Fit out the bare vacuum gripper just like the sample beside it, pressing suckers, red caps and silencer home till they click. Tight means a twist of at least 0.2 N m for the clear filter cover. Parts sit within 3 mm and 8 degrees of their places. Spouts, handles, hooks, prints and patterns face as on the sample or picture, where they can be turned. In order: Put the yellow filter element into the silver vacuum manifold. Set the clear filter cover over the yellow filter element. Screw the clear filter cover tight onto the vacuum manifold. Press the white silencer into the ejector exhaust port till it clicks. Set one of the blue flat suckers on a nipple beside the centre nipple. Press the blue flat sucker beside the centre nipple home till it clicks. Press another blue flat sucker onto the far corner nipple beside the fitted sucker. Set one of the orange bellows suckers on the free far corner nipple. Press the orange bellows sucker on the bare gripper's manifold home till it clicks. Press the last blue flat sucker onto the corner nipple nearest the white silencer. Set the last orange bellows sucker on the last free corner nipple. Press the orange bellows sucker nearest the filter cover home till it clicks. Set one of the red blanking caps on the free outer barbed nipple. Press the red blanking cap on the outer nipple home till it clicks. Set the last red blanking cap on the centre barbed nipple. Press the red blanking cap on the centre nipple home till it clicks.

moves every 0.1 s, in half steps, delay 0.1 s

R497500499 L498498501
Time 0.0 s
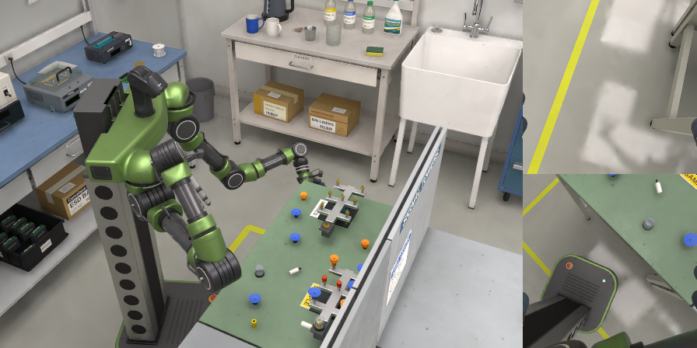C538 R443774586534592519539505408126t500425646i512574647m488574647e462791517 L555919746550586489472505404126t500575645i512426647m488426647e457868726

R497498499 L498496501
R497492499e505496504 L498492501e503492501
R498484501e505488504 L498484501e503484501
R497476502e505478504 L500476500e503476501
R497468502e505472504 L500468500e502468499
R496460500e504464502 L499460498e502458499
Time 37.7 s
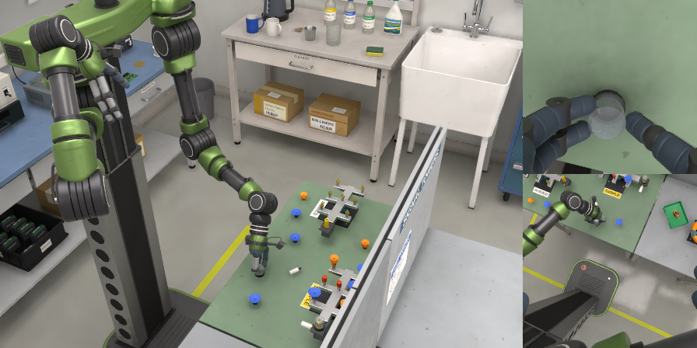C538 R409674551539592505500505400126t500425646i512574647m488574647e400692480 L489854578500600500473500404023t500520646i512481647m488479646e437780658

Lt500499499i500502499m500499500
Lt500493497i500507498m500504499
Lt500486495i500511497m500508498
Lt500484494i500513496m500511496
hold
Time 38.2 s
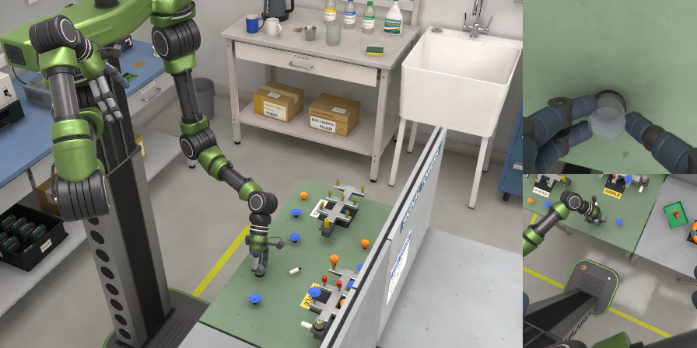C538 R409674551539592505500505400126t500425646i512574647m488574647e400692480 L489854578500600500473500404020t500518645i512482647m488480646e437780658

Lm500511496
Li500513495
hold
Lt500490496i500511496m500508497
Lt500490497
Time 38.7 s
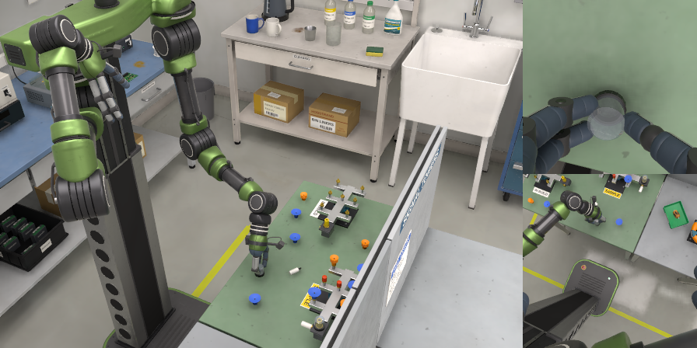C538 R409674551539592505500505400126t500425646i512574647m488574647e400692480 L489854578500600500473500404019t500518645i512482647m488481646e437780658

hold
L499496503i500510497
L507482507500496500500
L518466514500490500500
L540452527500480500500
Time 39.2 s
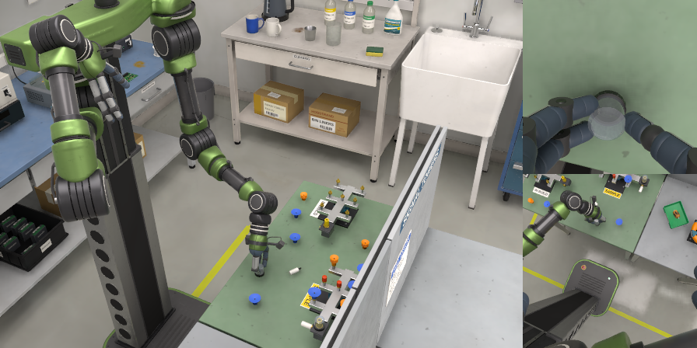C538 R409674551539592505500505400126t500425646i512574647m488574647e400692480 L489853578500600500474500404020t500518645i512482647m488481646e437780659

L561448540501470502500
L576448549503462501500
L581452553503456501500
L581456553502454499500
L580458551502452499500
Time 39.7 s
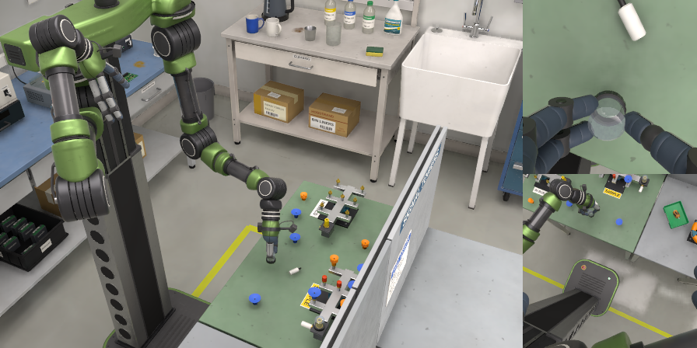C538 R409674551539592505500505400126t500425646i512574647m488574647e400692480 L501844585499600501493501400020t500518645i512482647m488481646e438780660

L576460549502452499500t500488496i500511497
L575462547503452501500
L575464547503452501500i500511496
L576464549503452501500
L576466549502452499500
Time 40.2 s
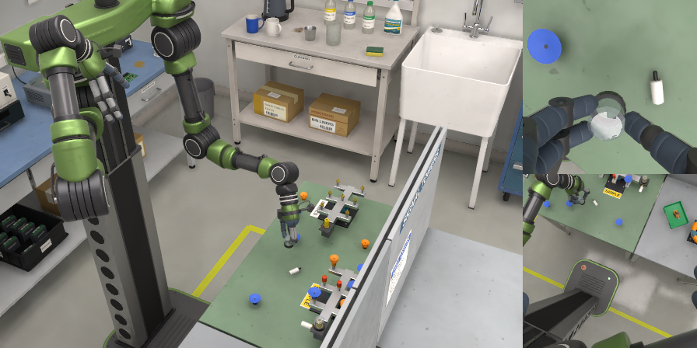C538 R409674551539592505500505400126t500425646i512574647m488574647e400692480 L518835596498600502530502405020t500518645i512482647m488481646e442780660

L577466551502454499500
L580464551502454499500
L584464554502454499500
L582468552503458501500
L579474550503462501500
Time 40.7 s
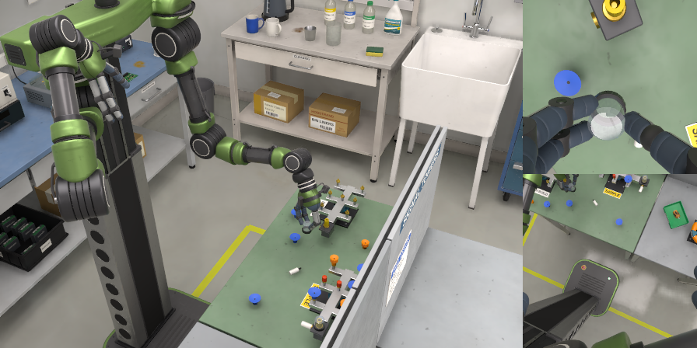C538 R409674551539592505500505400126t500425646i512574647m488574647e400692480 L533829605498600502557503418019t500518645i512482647m488481646e447779659

L565484544502470499500
L553494535502478499500
L532498525502486499500
hold
L504498507
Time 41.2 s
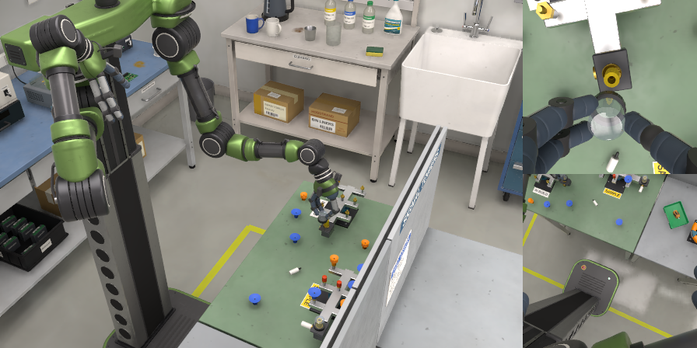C538 R410674551539592505500505400126t500425646i512574647m488574647e400691480 L546826613497600503573504431019t500518645i512482647m488481646e455777657

hold
hold
hold
L507502512499500498500
L514506519501500497500
L516518521
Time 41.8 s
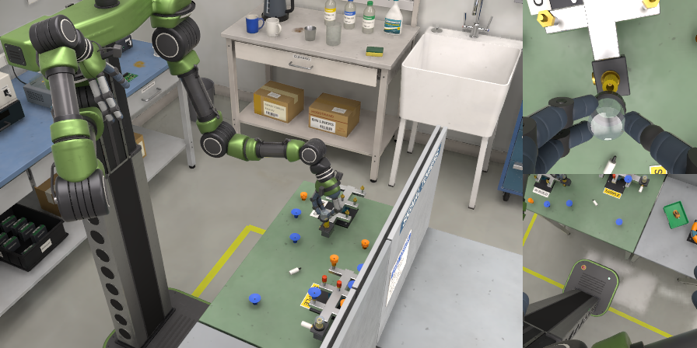C538 R410674551539592505500505400126t500425646i512574647m488574647e400691480 L547826614497600503573504432019t500518645i512482647m488481646e456776657

L511528517502500496500
L505540511
L502542506501500497500
L499540503
L499532503
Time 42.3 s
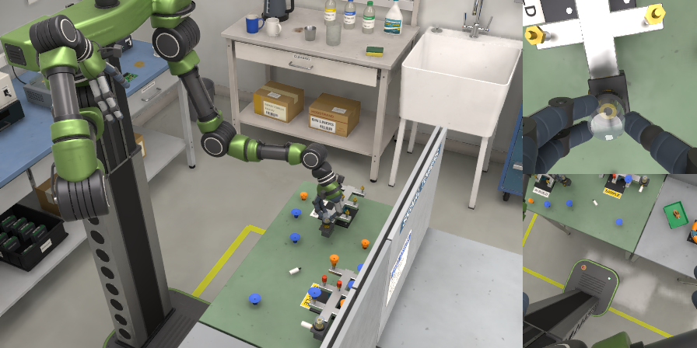C538 R410674551539592505500505400126t500425646i512574647m488574647e400691480 L549833616499600504574503432019t500518645i512482647m488481646e456776658

L498522504
L499510503499500498500
L498502501
Lt500488495i500513495m500511496
Lt500486494i500514494m500512496
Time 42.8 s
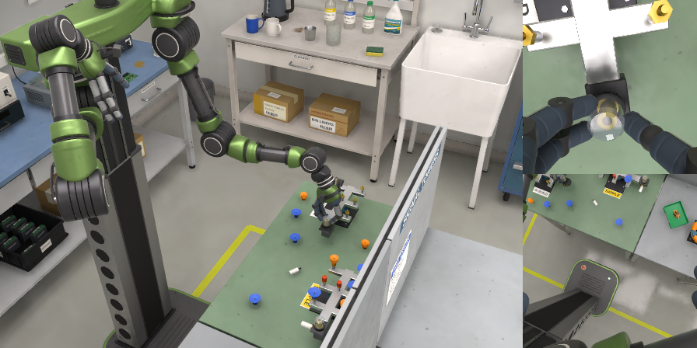C538 R409674551539592505500505400126t500425646i512574647m488574647e400691480 L549836617500600504574503432019t500518645i512482647m488480646e456776658

Lt500485494i500515494
L498502501500510500500m500512496
L498502501500526500500i500515495
L498502501500552500500
L496502500500582500500
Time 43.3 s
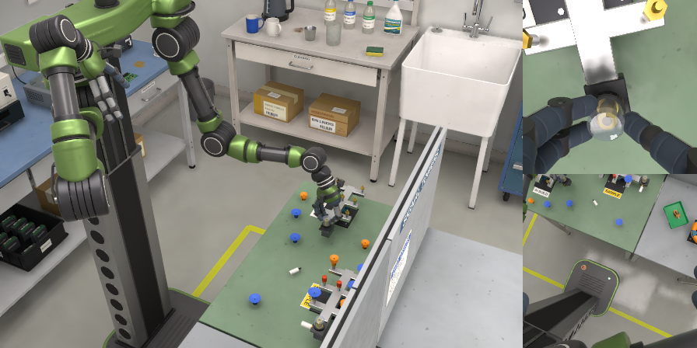C538 R409674551539592505500505400126t500425646i512574647m488574647e400692480 L549836616500600504568503427019t500518644i512482646m488481646e456776658

L496502500500606500500
L496502500498622501500
L496502500498626501500
L496502500498628501500
L497502502498628501500
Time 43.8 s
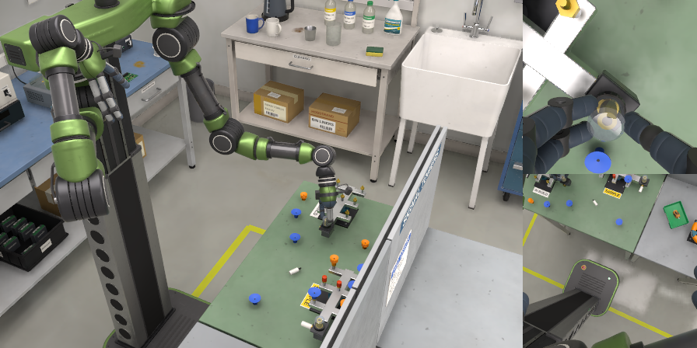C538 R409674551539592505500505400126t500425646i512574647m488574647e400692480 L549836616503600504501504400019t500518644i512482646m488481646e463774658

L495502503499628503500
L495502503499628503500
L496502505499628503500
L496502505499608503500
L498500504499570503500
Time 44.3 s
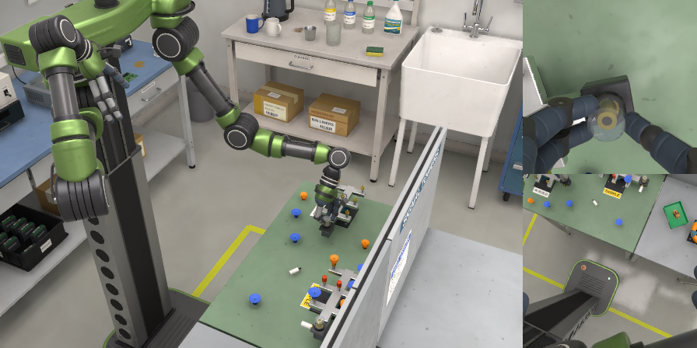C538 R409674551539592505500505400126t500425646i512574647m488574647e400692480 L548836616505600500419504442019t500518644i512483646m488481645e479765653

hold
hold
hold
hold
L499502503500496500500t500489496i500511496m500509497
L498502501502488499500t500496499i500504499m500503499
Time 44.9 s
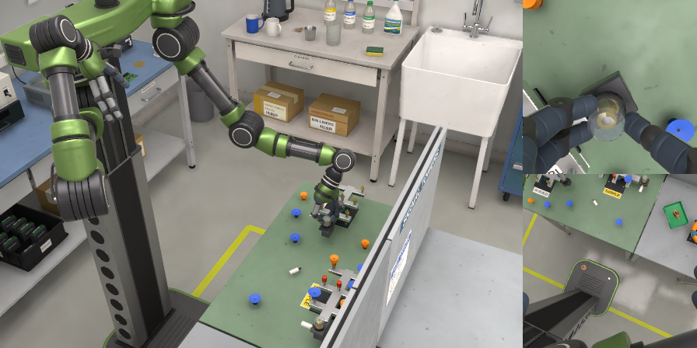C538 R409674551539592505500505400126t500425646i512574647m488574647e400691480 L548836616504600499411503454019t500518644i512483646m488481645e481763652

L498502501502474496500t500501500i500499500m500499500
L498502501504456495500t500502500i500498500m500498500
L500502500509424492500t500503500i500497500m500497500
L500502500512396490500t500504500i500496500m500496500
L499500498515376490500t500507500i500492500m500494500
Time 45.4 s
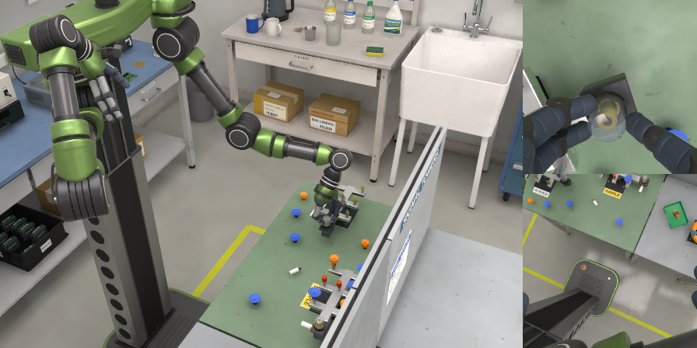C538 R410674551539592505500505400126t500425646i512574647m488574647e400691480 L548837616506600504428508431025t500521645i512480646m488478646e475768653

L501498497516370492500t500507501i500494500m500497501
L501498497518366495500t500504501m500498501
L503498498519366497500
L503500501520366502500
L504500500518366505500
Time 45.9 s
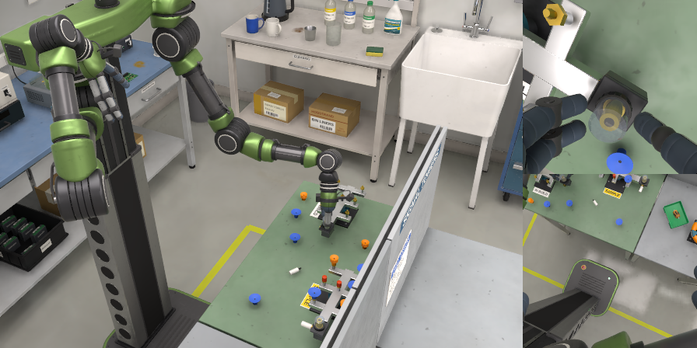C538 R409674551539592505500505400126t500425646i512574647m488574647e400691480 L549837616498598522511522403037t500528646i512474647m488474647e468771653

L506500501515366509500
L506500501514372510500
L504500502510408508500
L501498502505448504500
hold
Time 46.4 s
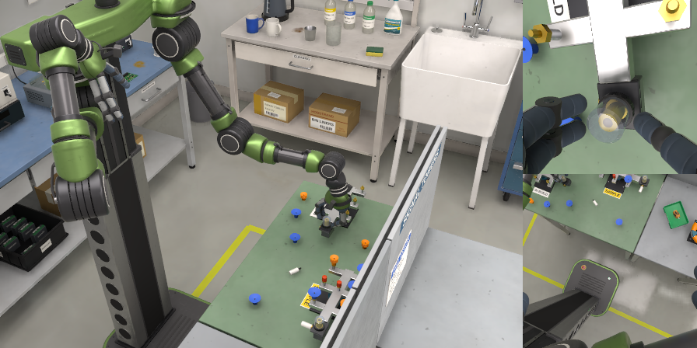C538 R410674551539592505500505400126t500425646i512574647m488574647e400691480 L549837616473594519576533445037t500528646i512474647m488474647e472768650

hold
hold
hold
L499500503500504500500t500494500i500505500m500505500
L499500503500510500500
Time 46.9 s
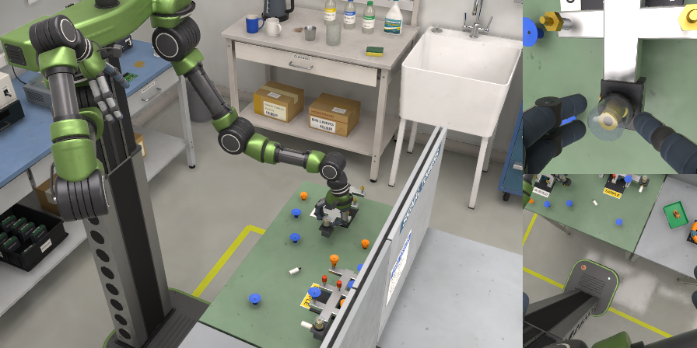C538 R409674551539592505500505400126t500425646i512574647m488574647e400691480 L549837616472594519579534449035t500527646i512474647m488474647e472768650

L498498501500526500500i500505500m500505500
L497498499500546500500t500499500i500501500m500501500
L494498499500580500500t500495498i500504499m500504499
L492498498500612500500t500489496i500508498m500508498
L492500498498632501500t500486495i500510497m500511497
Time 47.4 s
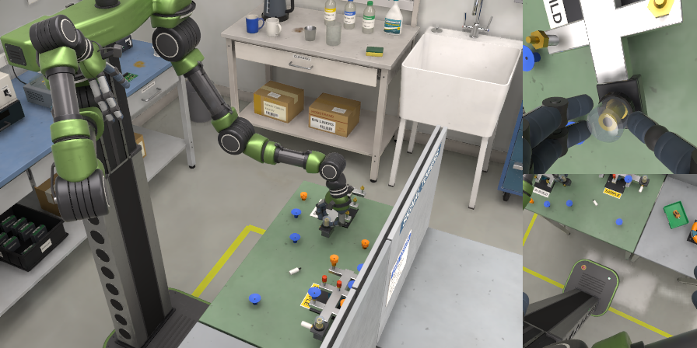C538 R410674551539592505500505400126t500425646i512574647m488574647e400691480 L549837616481594528553534423024t500521645i512480646m488480646e471769649

L490500499498642501500t500486495i500509497m500510497
L491498501498644501500t500486495
L490498504500646500500t500487496
L492498505500646500500t500488496
L493498507500646500500i500507498m500508497
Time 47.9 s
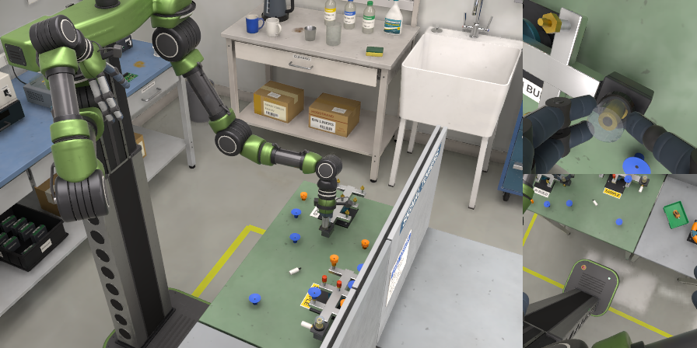C538 R410674551539592505500505400126t500425646i512574647m488574647e400691480 L548837616514594532463534414022t500520645i512481646m488481646e468770650

L494498509499646503500
L496498509501646502500t500489497
L496498509501646502500
L499498510500644500500
L499498510500644500500
